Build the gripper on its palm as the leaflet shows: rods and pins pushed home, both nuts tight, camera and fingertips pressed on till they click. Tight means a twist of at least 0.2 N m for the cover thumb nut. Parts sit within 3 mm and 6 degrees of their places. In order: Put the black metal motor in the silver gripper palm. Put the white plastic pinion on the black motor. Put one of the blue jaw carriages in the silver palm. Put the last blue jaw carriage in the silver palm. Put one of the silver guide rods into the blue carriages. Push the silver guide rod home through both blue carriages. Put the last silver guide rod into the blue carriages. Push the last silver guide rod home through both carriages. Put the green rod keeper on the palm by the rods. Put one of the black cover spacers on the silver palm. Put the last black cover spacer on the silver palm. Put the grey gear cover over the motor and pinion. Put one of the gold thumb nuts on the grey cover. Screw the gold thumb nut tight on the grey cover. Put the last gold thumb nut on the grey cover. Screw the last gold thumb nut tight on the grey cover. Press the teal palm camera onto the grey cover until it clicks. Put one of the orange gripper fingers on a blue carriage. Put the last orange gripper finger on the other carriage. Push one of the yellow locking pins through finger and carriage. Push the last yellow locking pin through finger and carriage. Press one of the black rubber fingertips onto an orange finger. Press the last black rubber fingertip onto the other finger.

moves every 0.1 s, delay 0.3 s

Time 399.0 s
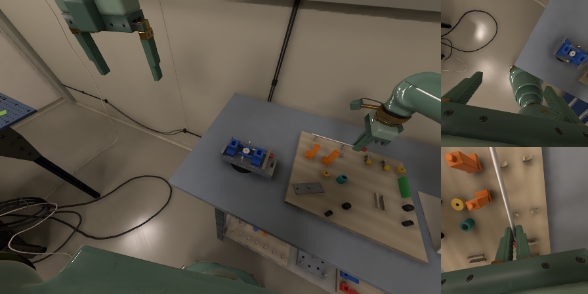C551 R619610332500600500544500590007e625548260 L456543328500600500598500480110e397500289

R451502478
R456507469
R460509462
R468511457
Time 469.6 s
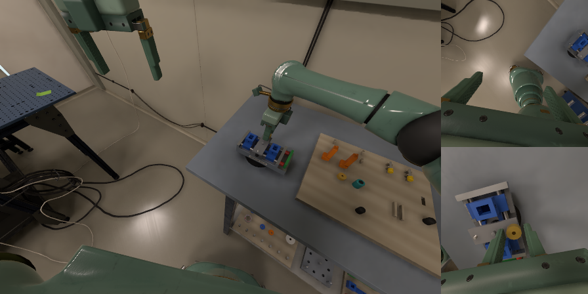C551 R546609346499600499557501582034e589548288 L456542328500600500598500480110e397500289

R500500499500441500500
R500499500501442500500
R500500499500443500500
R500500499500442500500
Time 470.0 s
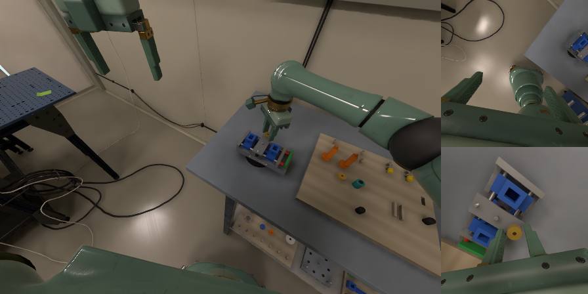C551 R546609346500600499464501593034e588551287 L456543328500600500598500480110e397500289

R500500499500446500466
R500499500501466500500
R500499500500487500500
hold
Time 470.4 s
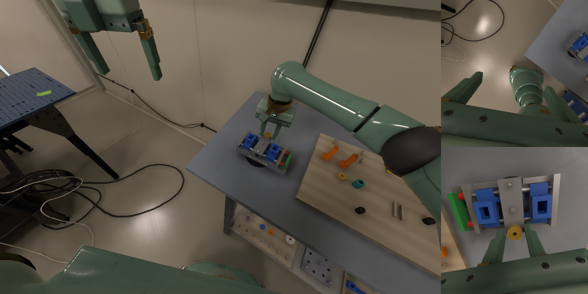C551 R546609346500600499406500535034e587555287 L456543328500600500598500480110e397500289

R500499500500504500500
R500499500501524500500
R500499500500546500500
R500500500500556500500
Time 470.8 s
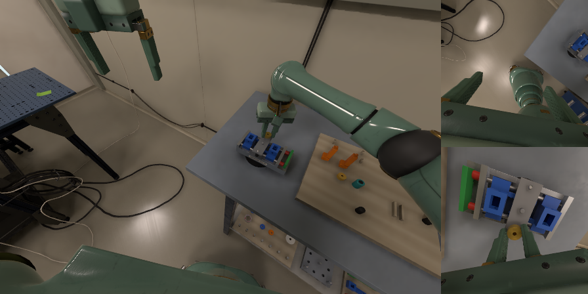C551 R546609346500600499400500504024e587557286 L456543328500600500598500480110e397500289

R500500500500558500500e503488502
R500500500500558500500
R500500500500558500500
R501500500500558500500
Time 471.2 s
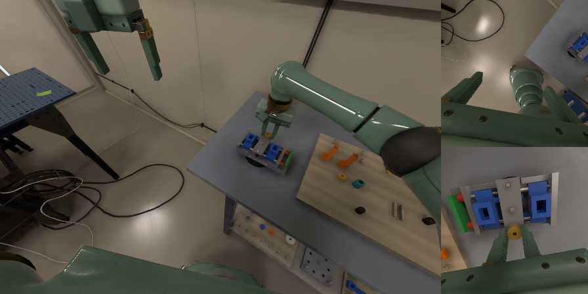C551 R546609346499600500417500556024e588555287 L456542328500600500598500480110e397500289

R501500500500557500500
R501500500500558500500
R501500500500559500500
R501500500500558500500
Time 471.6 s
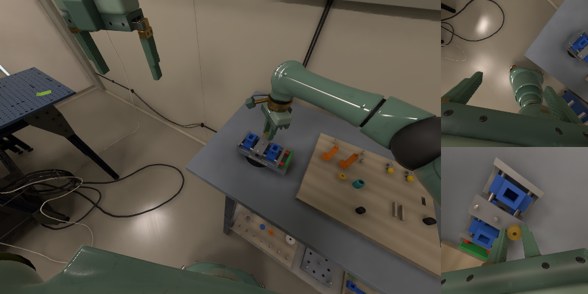C551 R545609346499600499478500598024e588550287 L456542328500600500598500480110e397500289

R501500499500558500500
R501500499500557500500e500487501
R501500499500557500500
R501500499499558500500
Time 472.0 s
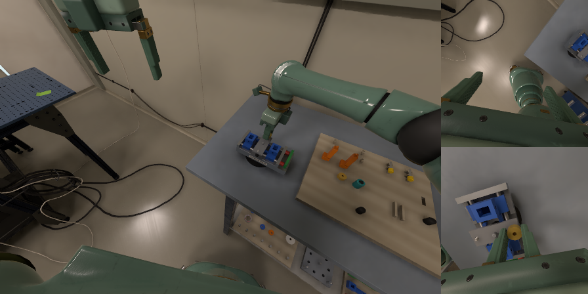C551 R546609346499600499568501573024e589546288 L456542328500600500598500480110e397500289

R501500499499558500500
R501500499500559500500
R501500498500558500500
R501500498500558500500
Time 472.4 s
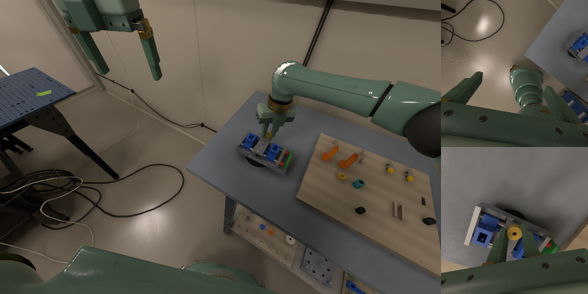C551 R546609346499600499600501498024e588541288 L456542328500600500598500480110e397500289

R501500498500557500500e497486501
R500499498500557500500
R500499498500554500500
R500499499500535500500
